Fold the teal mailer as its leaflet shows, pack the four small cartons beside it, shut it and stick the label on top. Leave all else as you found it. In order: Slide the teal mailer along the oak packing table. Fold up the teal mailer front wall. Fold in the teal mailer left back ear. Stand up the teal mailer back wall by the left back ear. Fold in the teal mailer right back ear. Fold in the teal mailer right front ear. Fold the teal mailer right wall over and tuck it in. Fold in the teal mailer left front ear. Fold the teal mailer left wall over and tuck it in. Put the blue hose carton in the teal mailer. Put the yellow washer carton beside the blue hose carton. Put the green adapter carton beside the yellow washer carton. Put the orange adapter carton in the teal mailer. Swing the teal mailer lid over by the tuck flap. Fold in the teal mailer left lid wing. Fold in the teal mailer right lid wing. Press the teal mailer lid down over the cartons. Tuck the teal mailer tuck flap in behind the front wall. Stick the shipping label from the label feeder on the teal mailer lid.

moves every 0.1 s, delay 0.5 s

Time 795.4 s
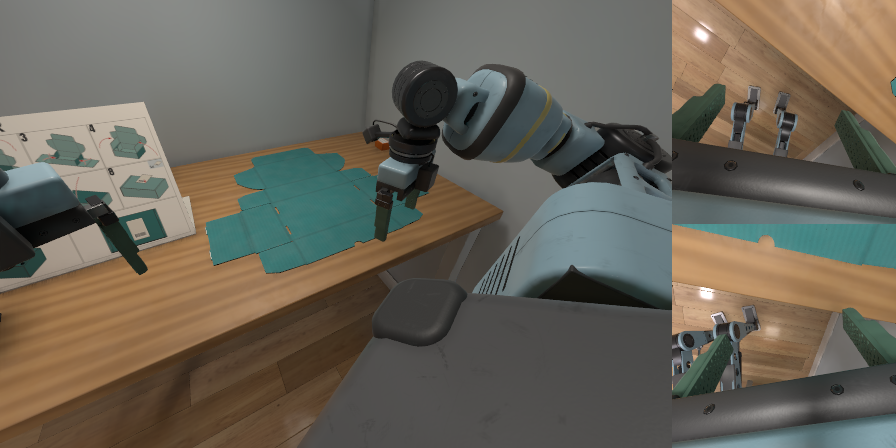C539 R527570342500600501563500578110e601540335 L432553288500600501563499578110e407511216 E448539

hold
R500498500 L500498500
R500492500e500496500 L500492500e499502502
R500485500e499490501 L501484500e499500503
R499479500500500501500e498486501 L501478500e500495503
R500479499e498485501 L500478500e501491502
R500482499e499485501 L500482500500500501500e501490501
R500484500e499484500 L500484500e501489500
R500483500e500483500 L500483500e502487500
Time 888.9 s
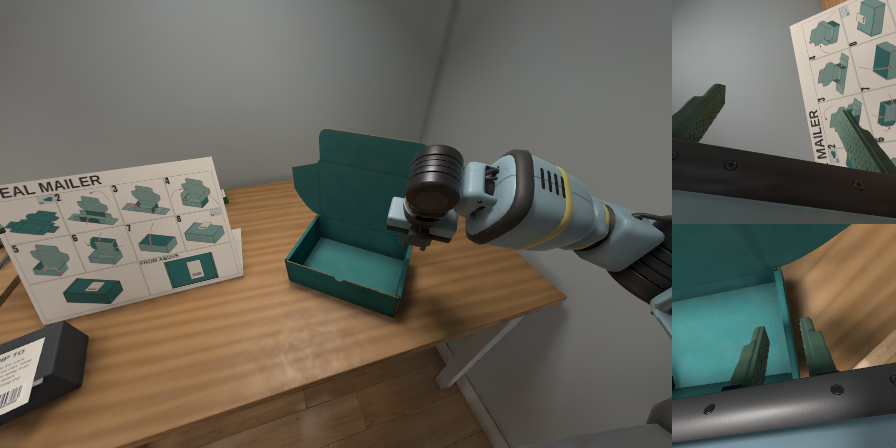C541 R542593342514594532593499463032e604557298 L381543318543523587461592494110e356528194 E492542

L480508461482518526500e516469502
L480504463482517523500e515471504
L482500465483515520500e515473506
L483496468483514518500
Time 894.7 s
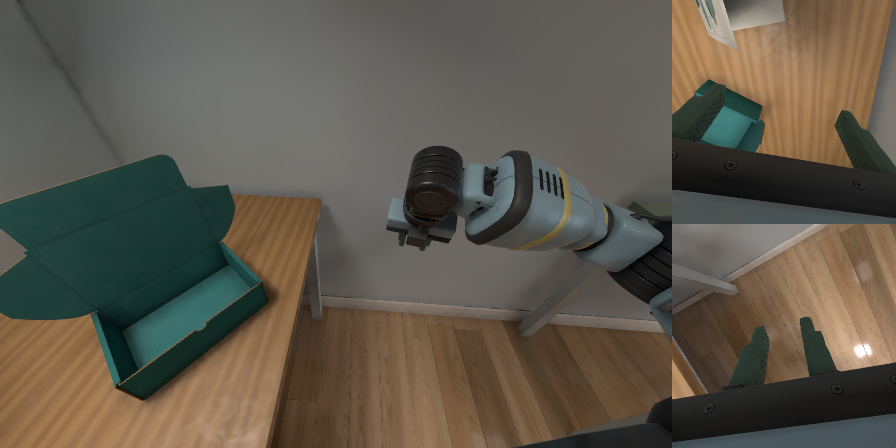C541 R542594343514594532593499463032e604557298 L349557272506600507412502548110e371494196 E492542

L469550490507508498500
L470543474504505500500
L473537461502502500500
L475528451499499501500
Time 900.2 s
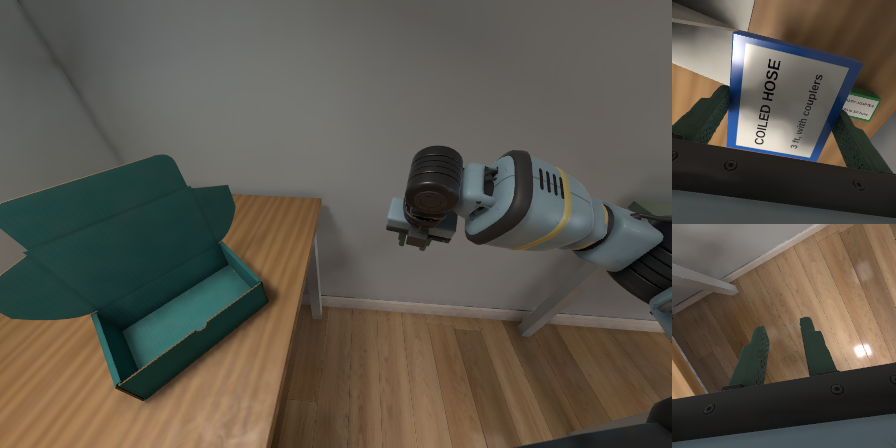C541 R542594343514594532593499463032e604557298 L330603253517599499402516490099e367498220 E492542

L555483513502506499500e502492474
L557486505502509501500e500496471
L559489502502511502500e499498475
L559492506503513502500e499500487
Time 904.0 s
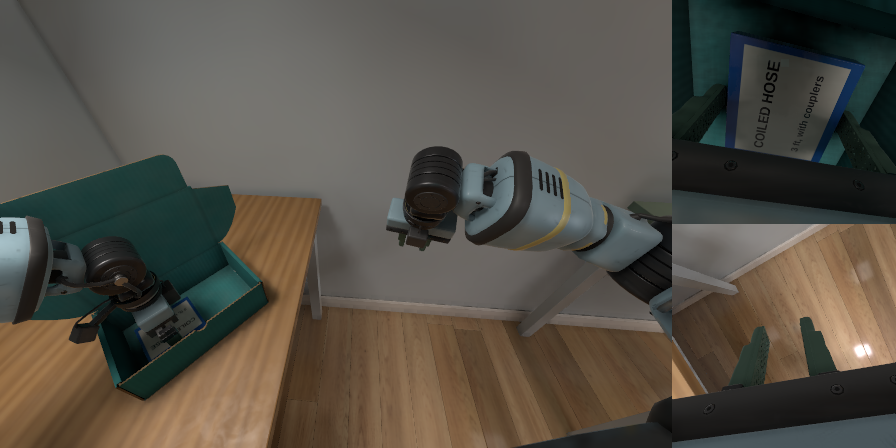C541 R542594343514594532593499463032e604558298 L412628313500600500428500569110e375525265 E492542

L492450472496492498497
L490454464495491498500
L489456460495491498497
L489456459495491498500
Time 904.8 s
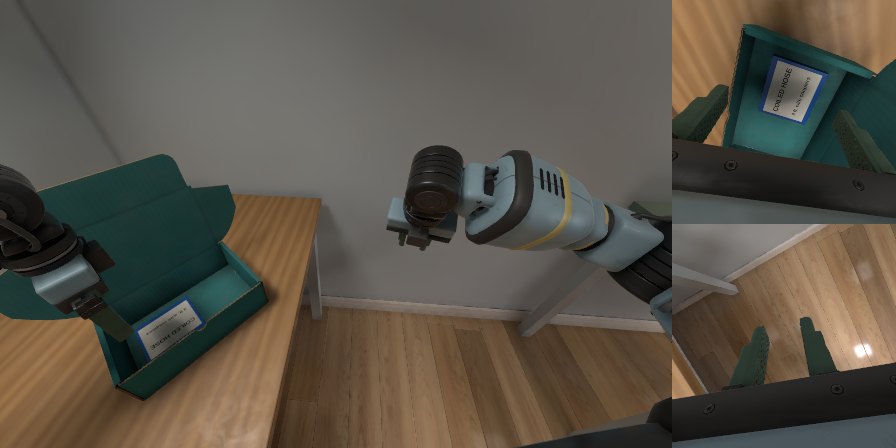C541 R542594343514594532593499463032e604557298 L407585298503600495420506560102e365510239 E492542

L468476465494473503497
L458489473494469504500
L453501481494470504497
L463508490495477503500
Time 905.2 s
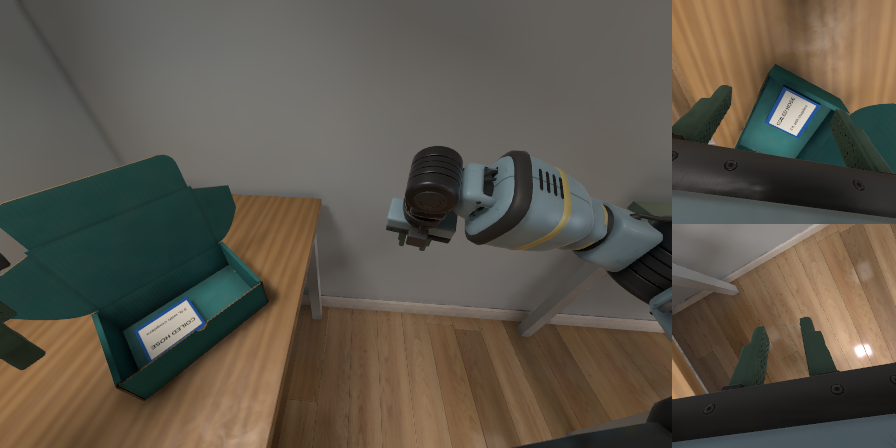C541 R542594343514594532593499463032e604558298 L401568281507599489411511545096e358516221 E492542

Re501500500 L477509497496485502497e499512494
Re501500500 L484509500497490502500e500501495
Re500501500 L484508500498491502497e500499494
L484508500499491502500e502488491
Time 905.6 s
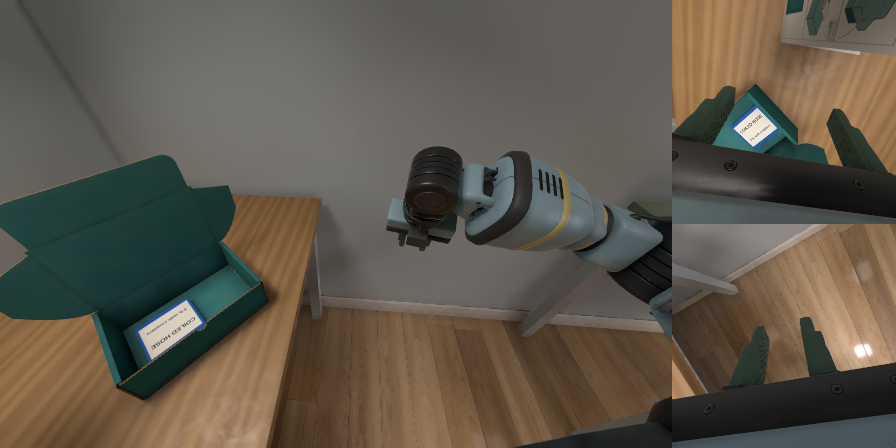C541 R542594343514594532593499463032e604558298 L385562269509598485401510504090e354533209 E492542

L484508500499491502497e504476489
L482510499498489502500e505474488
L470520501497481503497e507468491
L457530502496474504500e509464496
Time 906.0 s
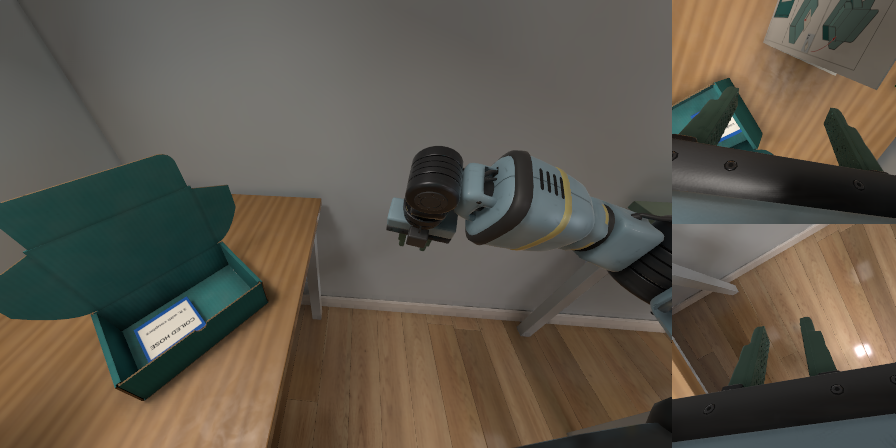C541 R542594343514594532593499463032e604557298 L376565268510598482401507485084e353536207 E492542

L451533497496471506497e506477499
L451532489497472506500e503492498
L453528479497473506497
L457525468497473506500
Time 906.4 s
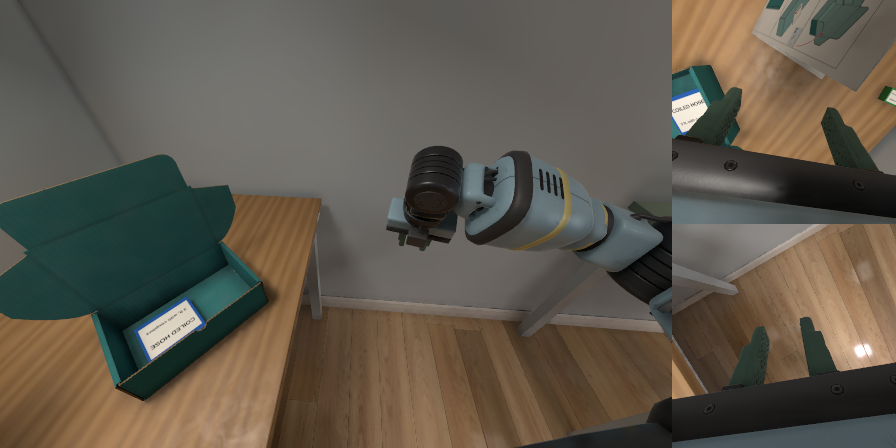C541 R542594343514594532593499463032e604558298 L367571268511598481406504466078e355525202 E492542

L464519459498473507497
L470514452498475507500
L477508446499476506497
L482505443499476505500
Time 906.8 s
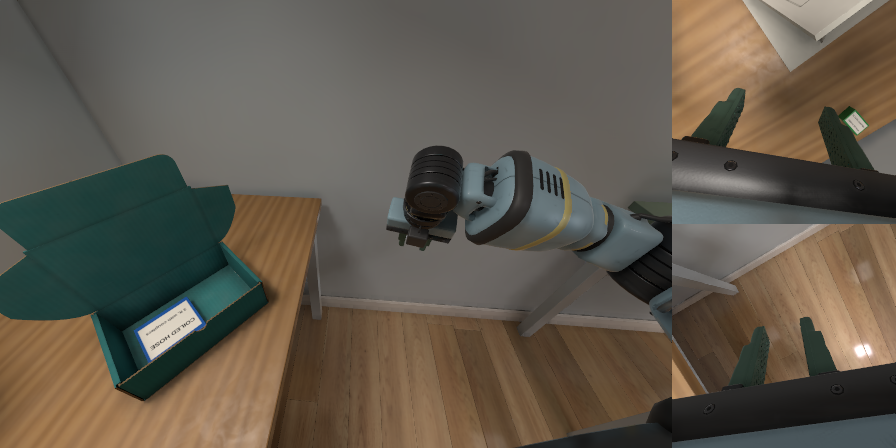C541 R542594342514594532593499463032e604558297 L346584264511597480428494430072e358518201 E492542

L485503442499477505497
L486502442500478506500
L486501442500478506500e518487475
L486501443501479505500e516493475
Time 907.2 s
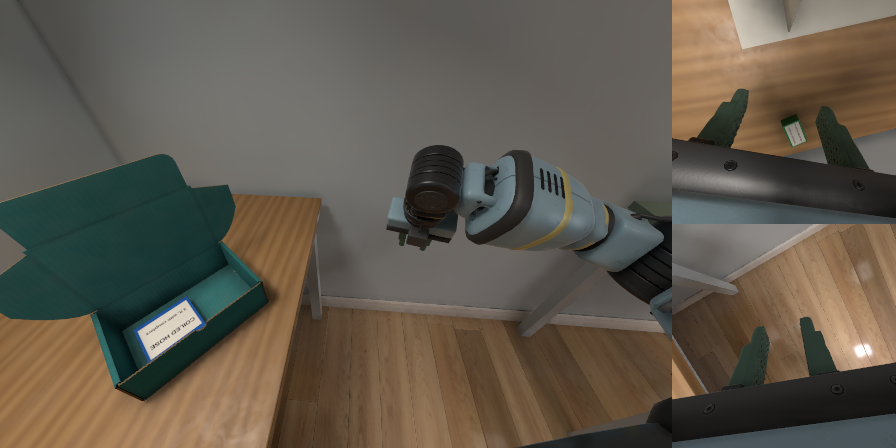C541 R542594342514594532593499463032e604558297 L332591244510598482461488409066e363509192 E492542

L485502443502482504500
L486502442502487503500
L486501443503497502500
L486501443504505502500e512511472
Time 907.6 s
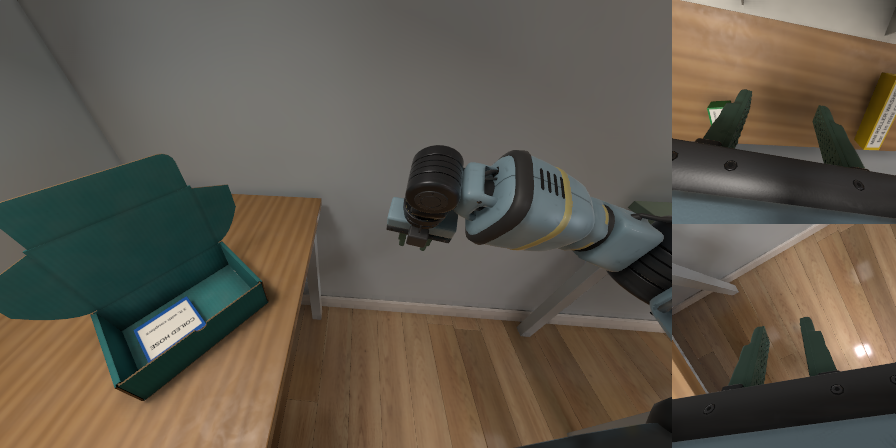C541 R542594343514594532593499463032e604558298 L325592219508599486495486401063e371501181 E492542

L485502443504508502500e511515472
L486505444504509502500e509519475
L487516450504509502500e505524478
L490527460503508502500e500528483
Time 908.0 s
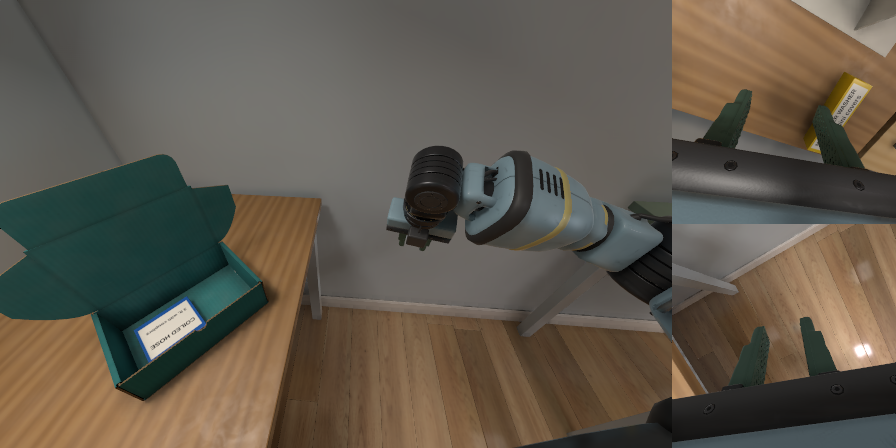C541 R542594343514594532593499463032e604558297 L319593194506599491514491401063e377501170 E492542

L493534477502506502500
L497532491501504501500
L499518498500502501500
L500506500
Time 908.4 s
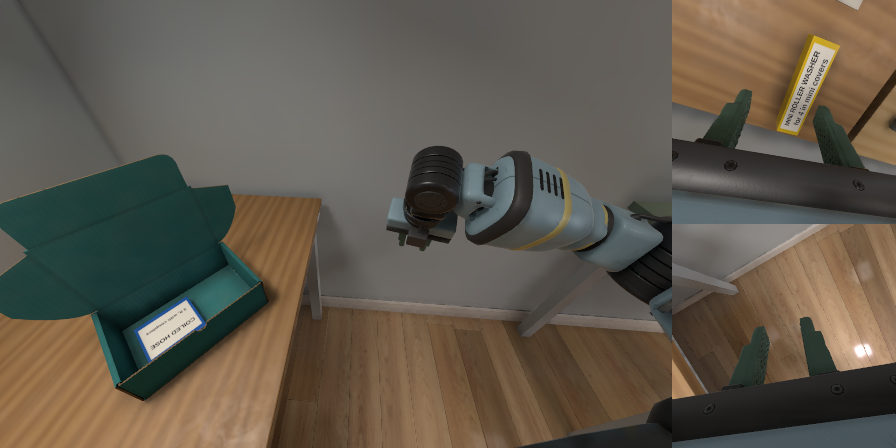C541 R542594343514594532593499463032e604558298 L312596170502600498502498400063e380510159 E492542

hold
L500499500500500500500
hold
L500500500
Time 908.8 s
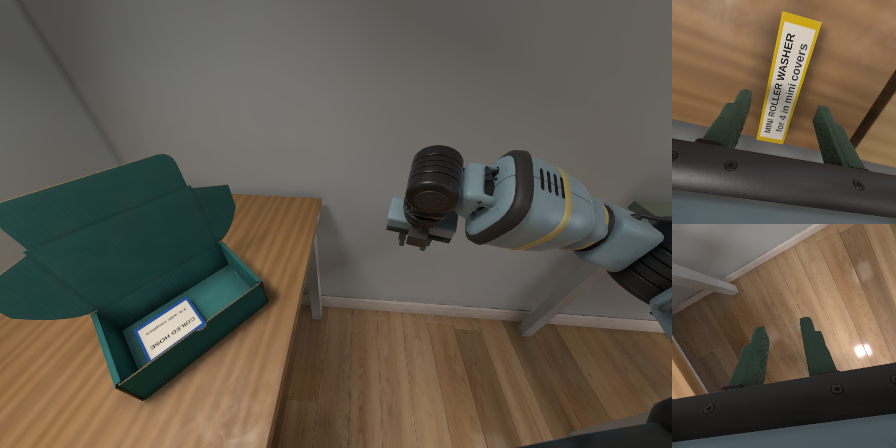C541 R542594342514594532593499463032e604558298 L311608164501600500495500400063e379518156 E492542

Le497493506
Le493486514
Le492484517
Le492486518
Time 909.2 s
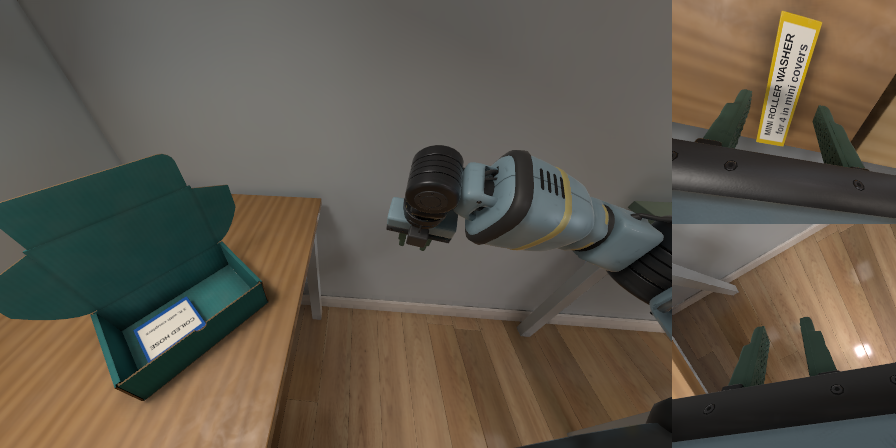C541 R542594342514594532593499463032e604558298 L310608164500600500495500400063e379518156 E492542

Le492487518
Le492489518
Le492490518
Le494493515
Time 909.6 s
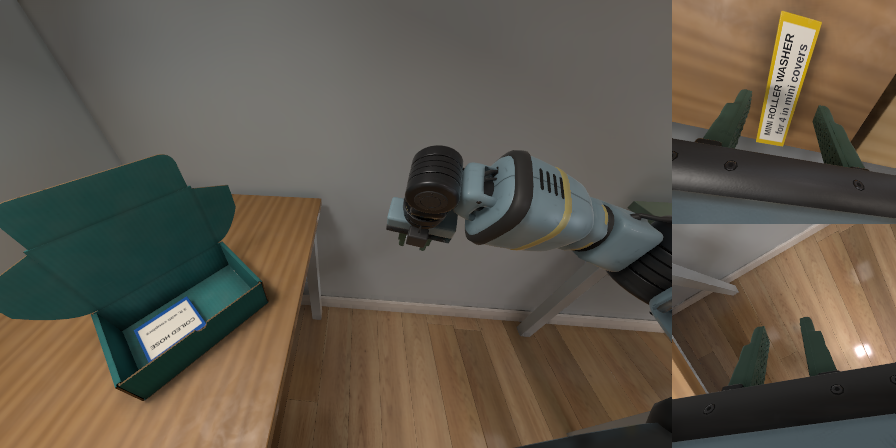C541 R542594343514594532593499463032e604558298 L310609164500600500495500400063e378515159 E492542

hold
L500500500
hold
hold
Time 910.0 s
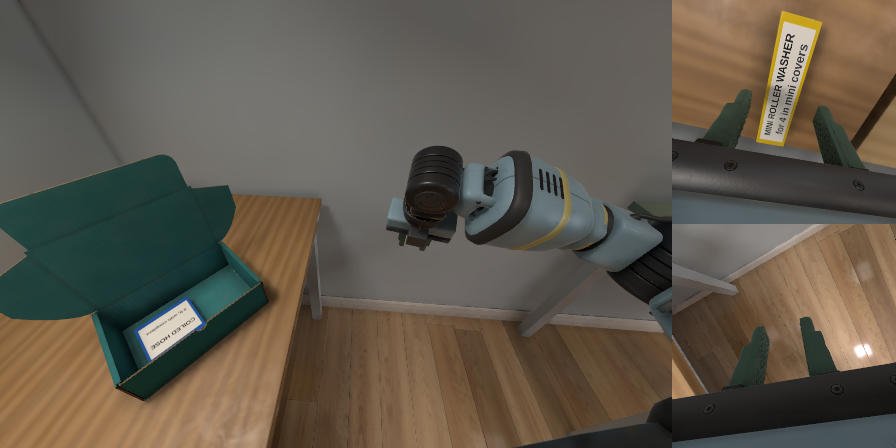C541 R542594343514594532593499463032e604558298 L310609164500600500495500400063e374510167 E492542

hold
L495512500500500500497
L492525501
L493532501500501500497
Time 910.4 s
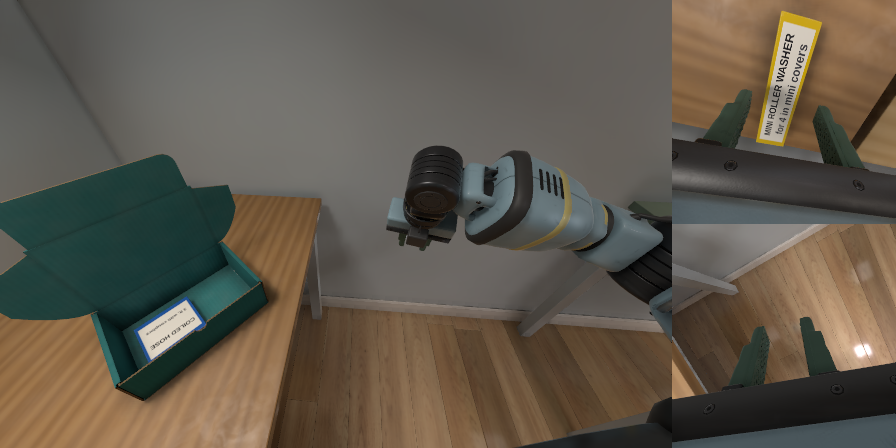C541 R542594343514594532593499463032e604558298 L310609164500600500495500400063e373508171 E492542

L497531500
L499526500500500500497
L500519500
L500510500500500500497
hold
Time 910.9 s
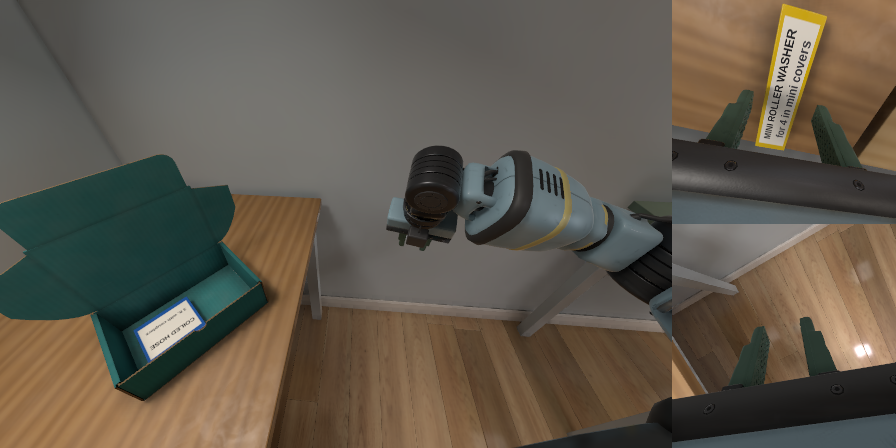C541 R542594343514594532593499463032e604558298 L309614164500600500495500400060e370512171 E492542

L500500500500500500497
hold
L500501500500500500497
hold
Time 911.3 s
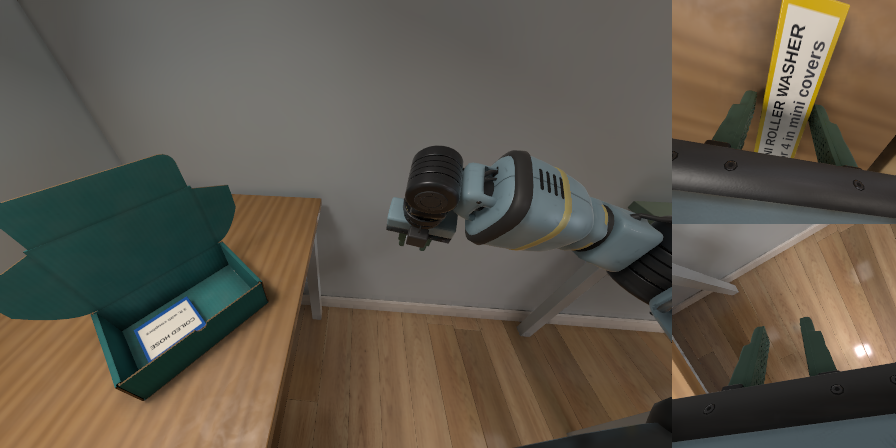C541 R542594343514594532593499463032e604558298 L308626164500600500494500400050e366521172 E492542

L500500500500500500497
hold
L500500500500500500497
hold
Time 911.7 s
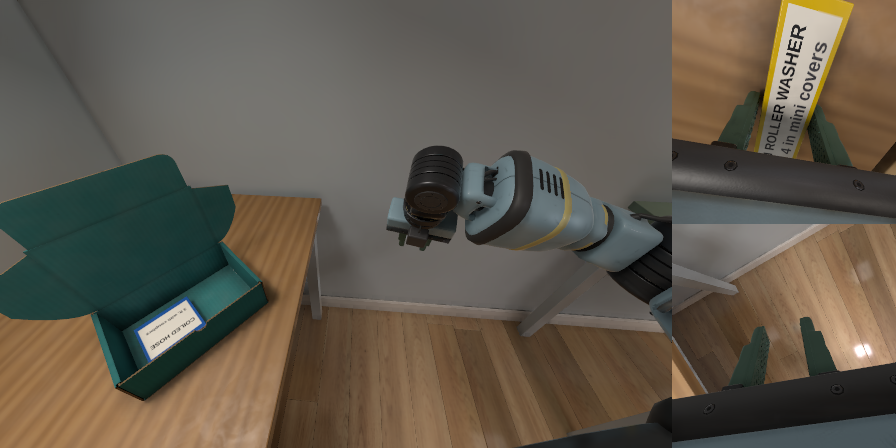C541 R542594343514594532593499463032e604558298 L308626164500600500494500400044e366521172 E492542

L500497500
L500484503499500501500
L500470509499501501500
L501469526498504502500
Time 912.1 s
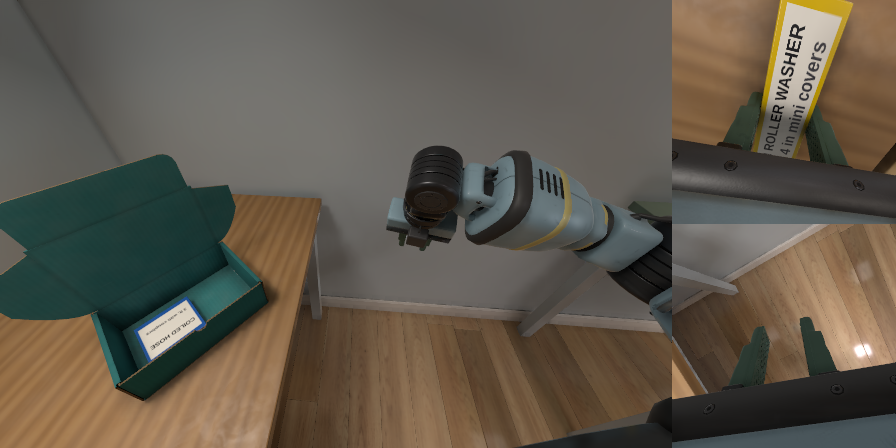C541 R542594343514594532593499463032e604558298 L308626164500600500494500400042e366521172 E492542

L501476543496509504500
L500482554494518504500
L500483556494527503500
L500483557494531502500
L500482557493531501500
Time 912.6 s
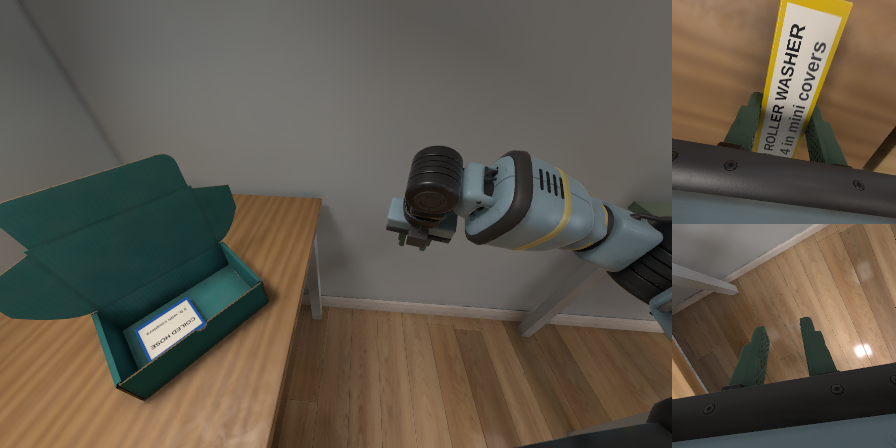C541 R542594343514594532593499463032e604558298 L308620166499600499494499400041e368516173 E492542

L501483558493531500500e499489523
L501484559493531500500e499493521
L500483559493531499500
L501483558492530498500
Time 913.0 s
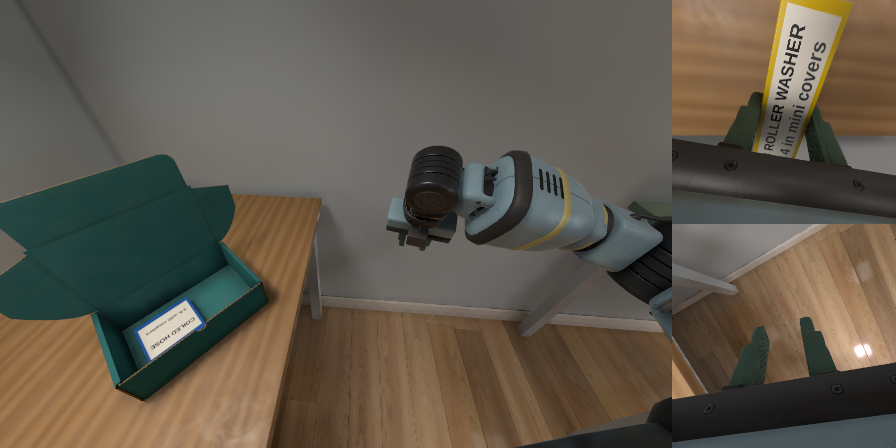C541 R542594343514594532593499463032e604558297 L309610190492599492463489408041e369501186 E492542

L502482559493530498500
L504483559493530497500
L509484558493529497500
L516485556493528496500
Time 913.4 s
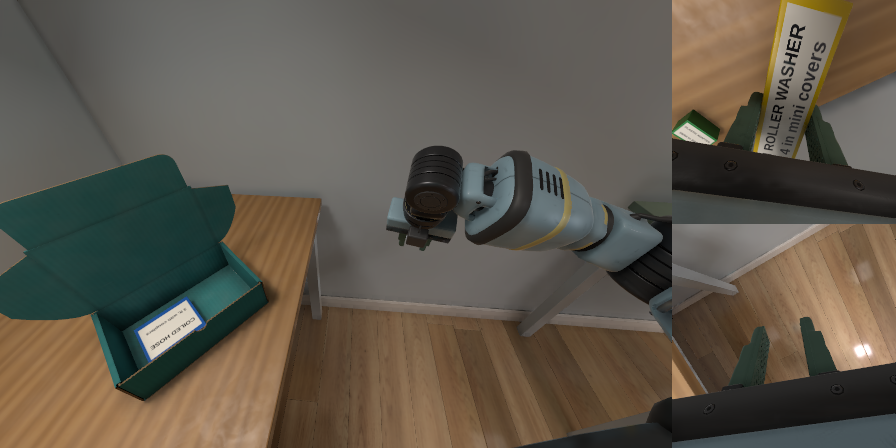C541 R542594342514594532593499463032e604558298 L309602215485598486426480436041e368497197 E492542

L526485553494528495500
L534487549494528495500
L542489542494528495500
L549492535495528494500
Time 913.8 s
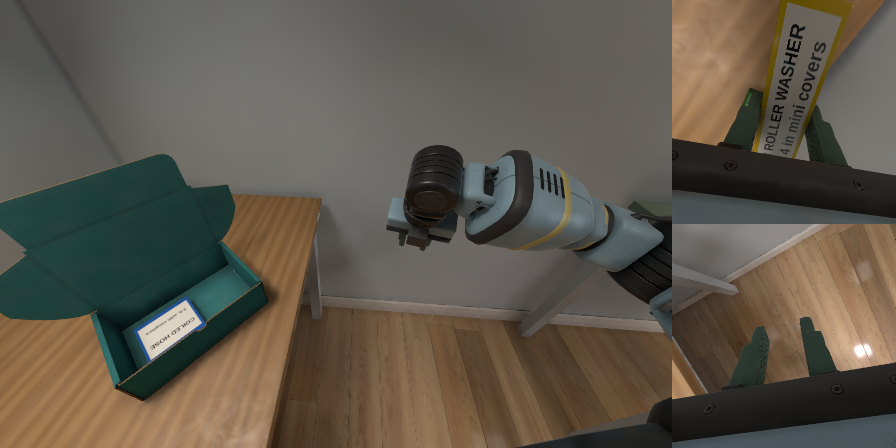C541 R542594342514594532593499463032e604557298 L310595238482597482407477472041e367498204 E492542

L554494527496527493500
L557496521496527493500
L559498517496527493500
L561498515497525492500
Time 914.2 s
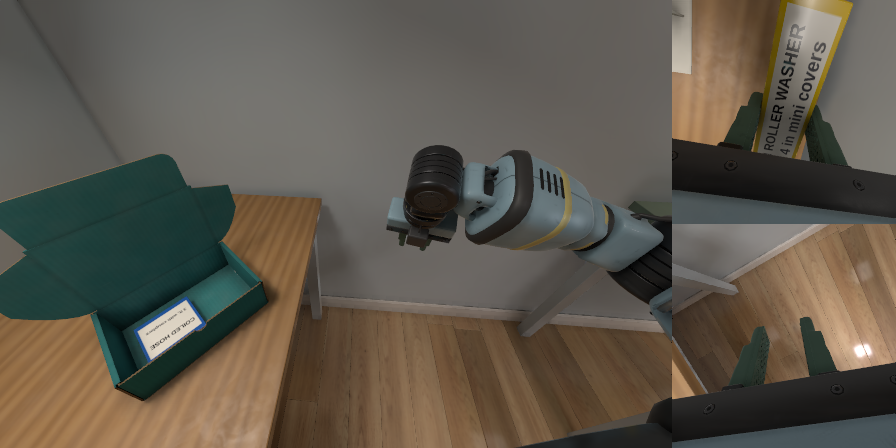C541 R542594342514594532593499463032e604557298 L324589263479596480404483521041e367497215 E492542

L561499516499517493500e507492511
L561500517502508495500e509491517
L560502519503502496500e503500519
L559503522504498495500e502504523
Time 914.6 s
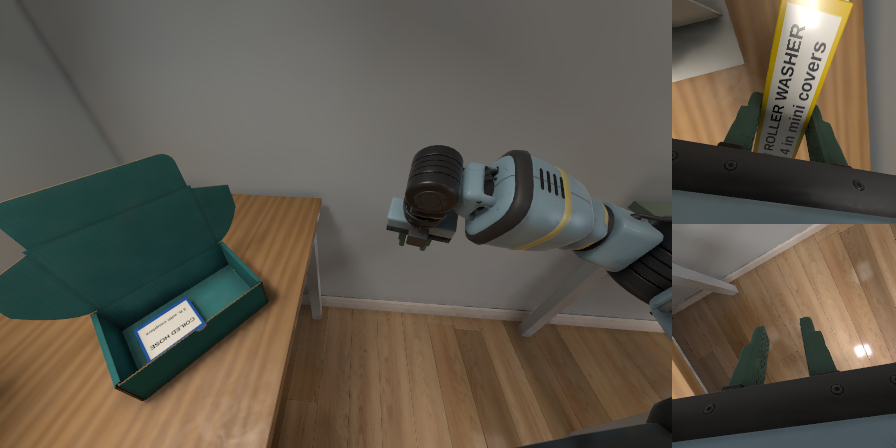C541 R542594342514594532593499463032e604557298 L347586274480596482420494560041e370494219 E492542

L557506526505496495500e501509529
L555508531505496496500e503510535
L551512535505496495500e504515539
L547515540505496494500e503523542
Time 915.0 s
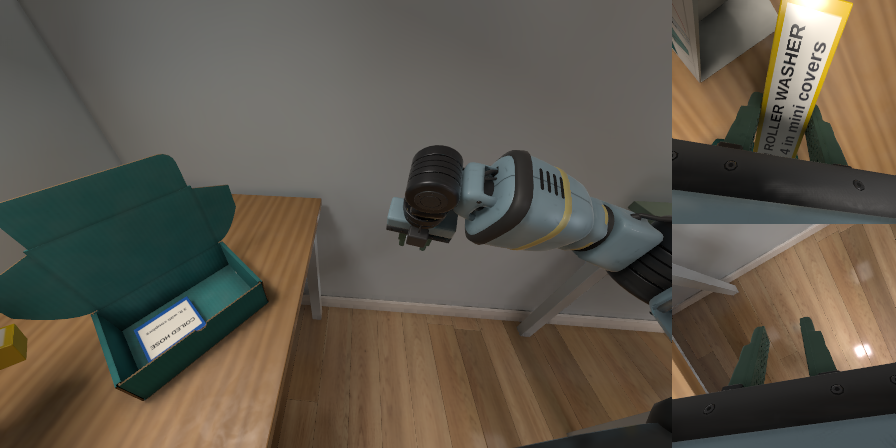C541 R542594343514594532593499463032e604558298 L374586280483598485435500576041e373492226 E492542

L543518544506496494500e503529542
L538520544506496495500e504532540
L529522535505496495500e502533532
L520522524504496496500e502526523
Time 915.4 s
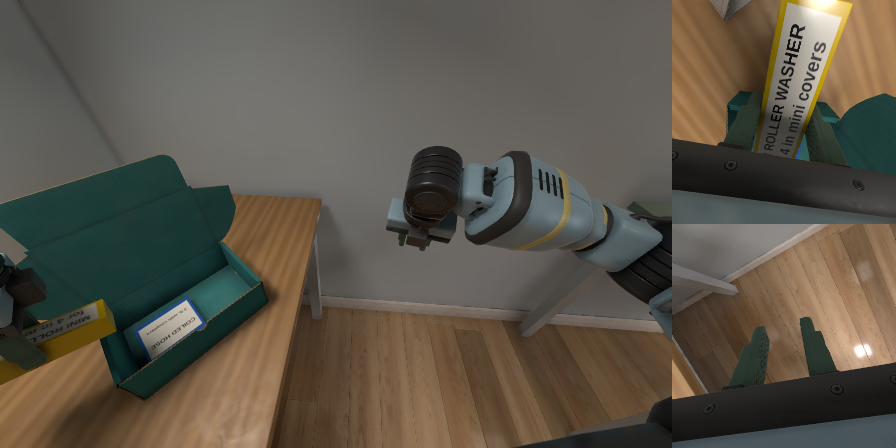C541 R542594343514594532593499463032e604558298 L398589292489599491433500574041e375496241 E492542

L509515512e501515512
Le500504503
hold
hold
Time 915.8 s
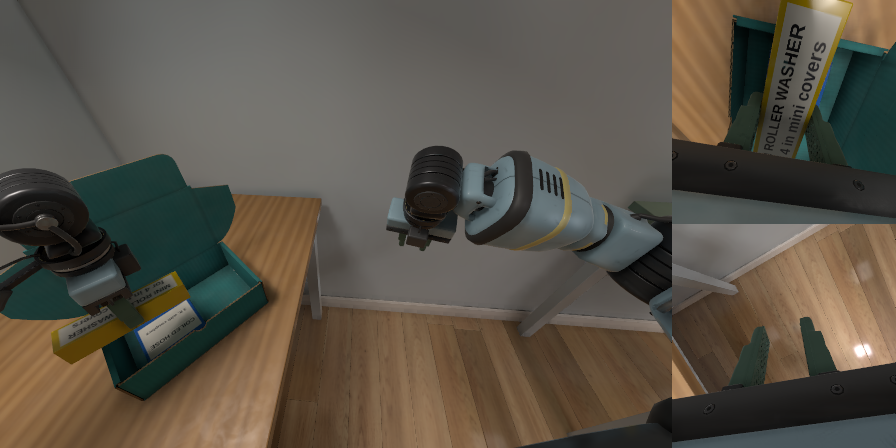C541 R542594342514594532593499463032e604558297 L414595307496600497430500572041e376505254 E492542

L500515500e499511505
L500529500e496523508
L499534499e497524509
L500532500
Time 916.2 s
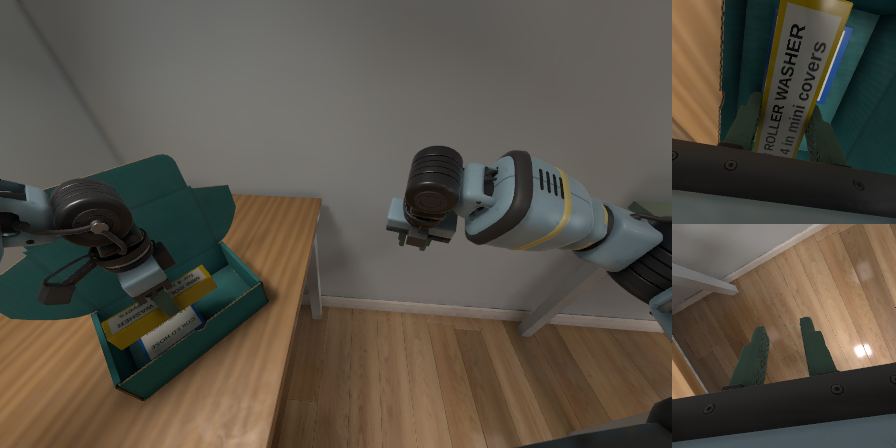C541 R542594343514594532593499463032e604558298 L420602314500600500428500569041e377512261 E492542

L500527500
L500521500500500500512
L500511500
L500504500
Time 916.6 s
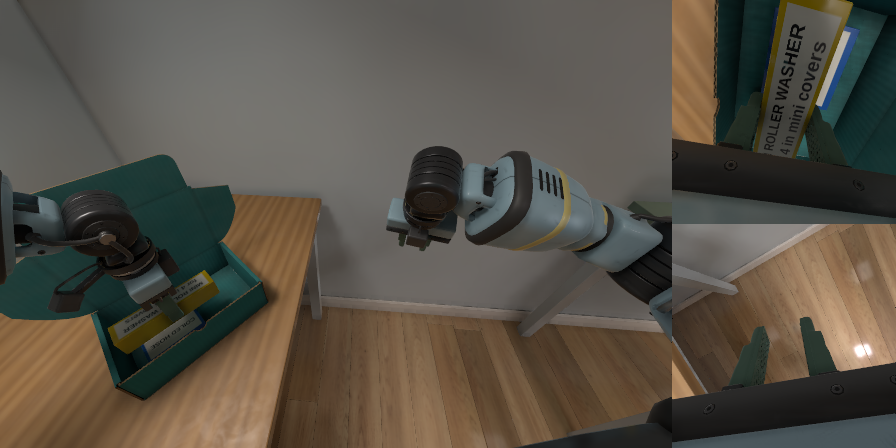C541 R542594343514594532593499463032e604557297 L420610314500600500428500569041e376519263 E492542

hold
hold
hold
L500479500
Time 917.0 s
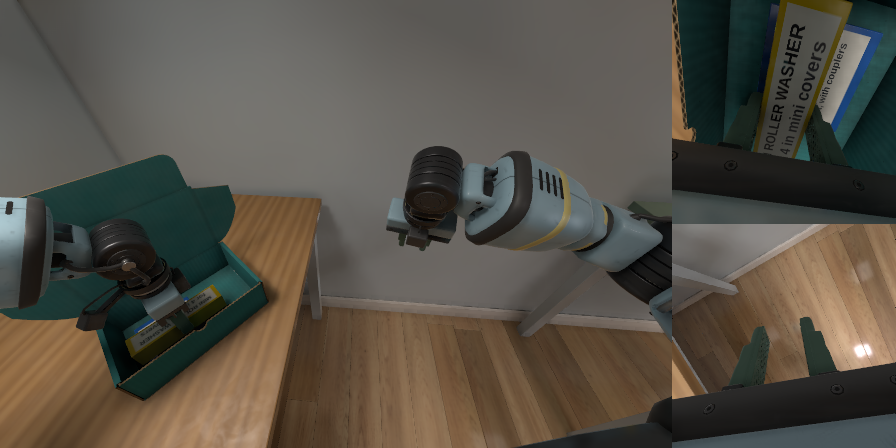C541 R542594343514594532593499463032e604558298 L420621314500600500428500569053e377523266 E492542

L499457499499500500503
L496445495496502502500
L491444488491504504500e498478485
L482446477486505506500e497481484
L473451468482506508500
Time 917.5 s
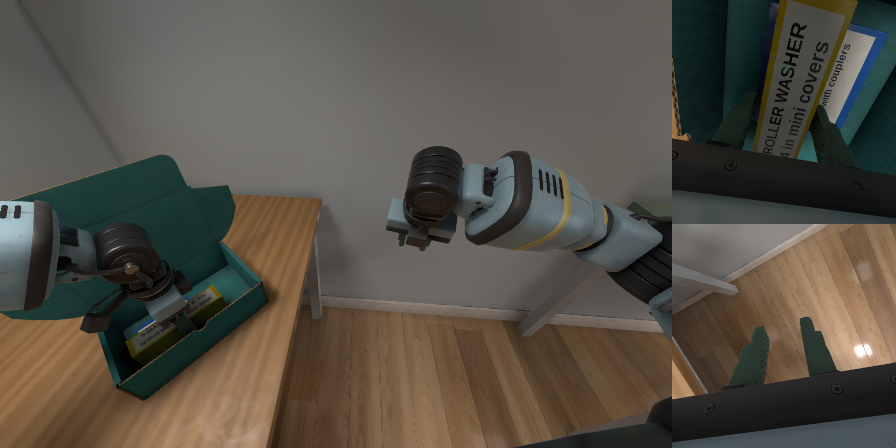C541 R542594343514594532593499463032e604558298 L420621314500600500428500569053e377523266 E492542

L469453463481507508500
L467455462481508507500
L463459462482508506500
L458464463483508505500
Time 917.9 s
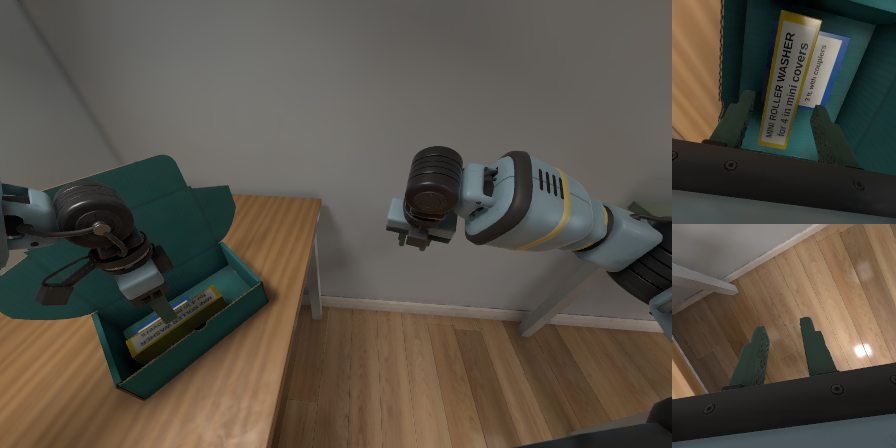C541 R542594343514594532593499463032e604558298 L417597310496600491430503572056e375511258 E492542

L452473465484509504500e493490473
L446482468486509504500e499482473
L443492471488510503500e503479475
L441500474489511501500e504482479
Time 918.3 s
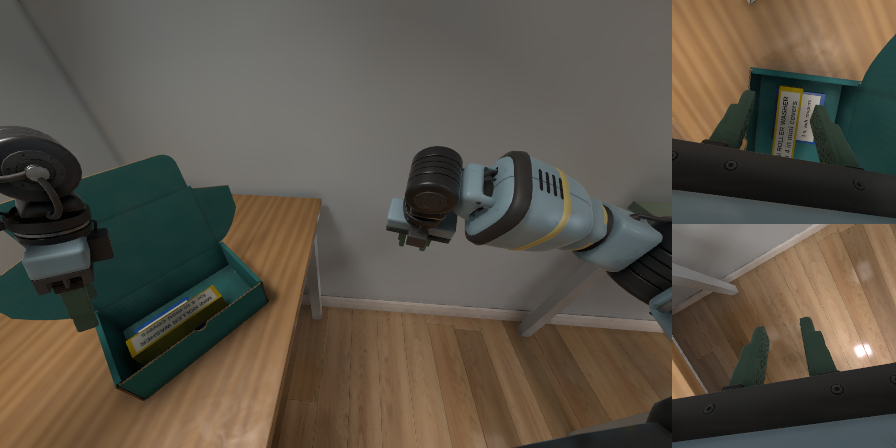C541 R542594343514594532593499463032e604558298 L403577295483593467437515577056e373505249 E492542

L440508477490512500500e500492483
L439513480493511499500e496499484
L439517482497508499500e489508481
L441519483501505499500
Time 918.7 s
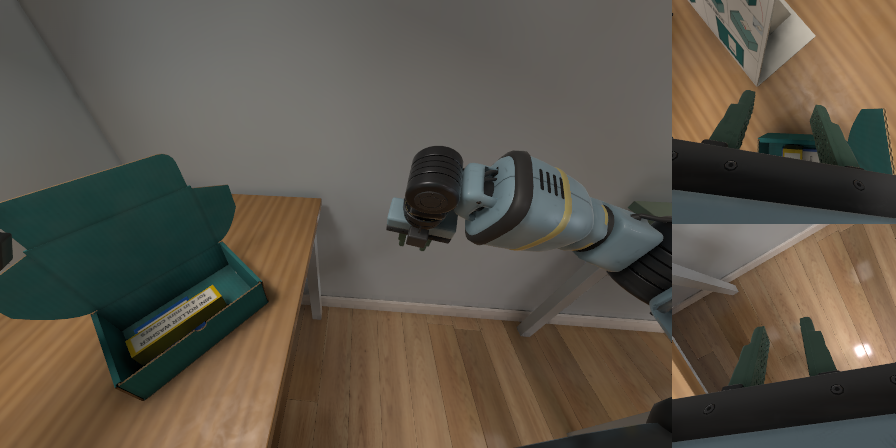C541 R542594343514594532593499463032e604557298 L382567281472583452446528580056e371499237 E492542

L441521484504504498500
L441521485506504498500
L441521485508504497500
L442522485509505496500
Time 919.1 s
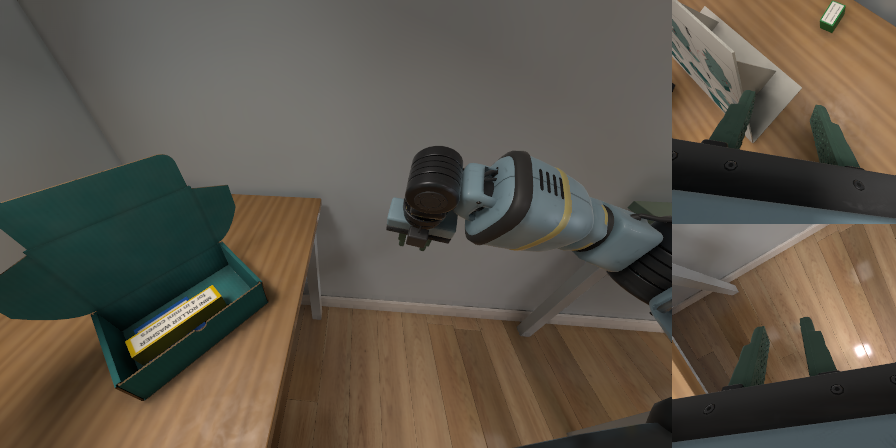C541 R542594343514594532593499463032e604558297 L356571271465578447460538583056e369498229 E492542

L443524484511507496500
L445526482512508496500
L452528479512508496500
L464531477513508497500e500505479
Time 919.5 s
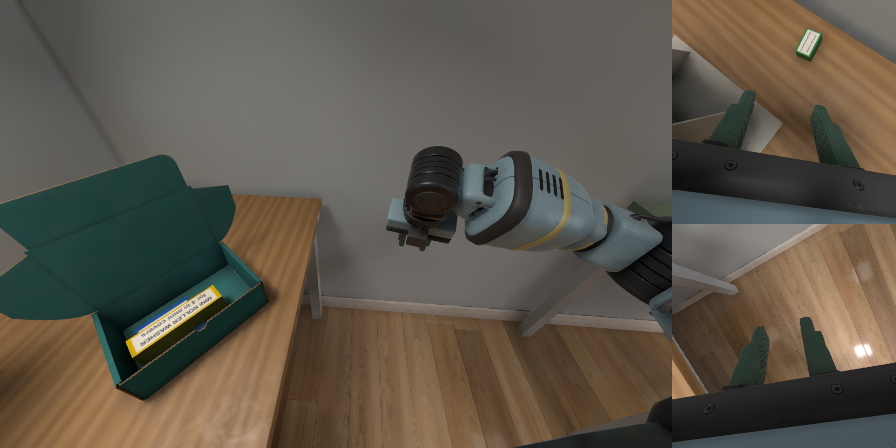C541 R542594343514594532593499463032e604558298 L332579265466582455466534588056e361508217 E492542

L486534476513508497500e506490479
L507534475512508497500
L513534481509506498500
L510533489506504498500
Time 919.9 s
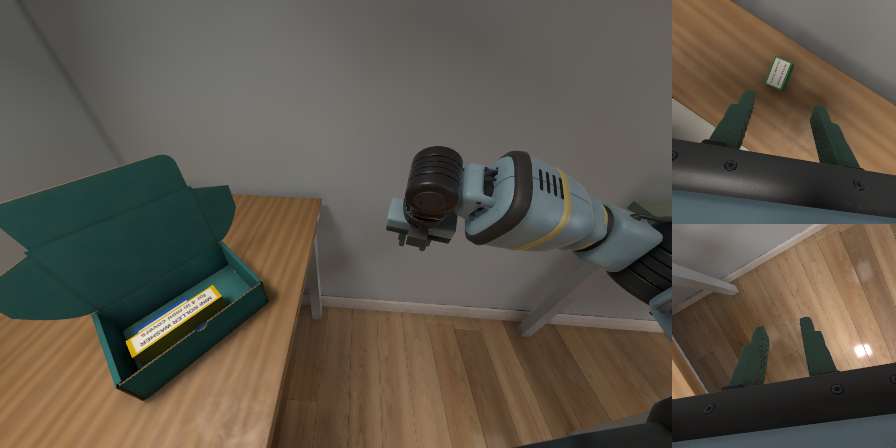C541 R542594343514594532593499463032e604558298 L308590258469591472477521595056e357518206 E492542

L504521495503502499500
L501507499
L500500500
hold
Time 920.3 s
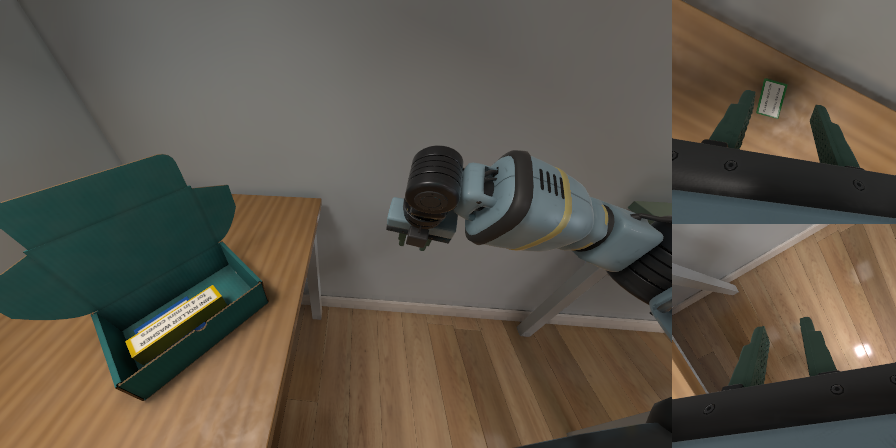C541 R542594343514594532593499463032e604558298 L303602250471595491488506599056e359514199 E492542

L499502500500500500497
L498512500
L498523500500499500497
L498528500
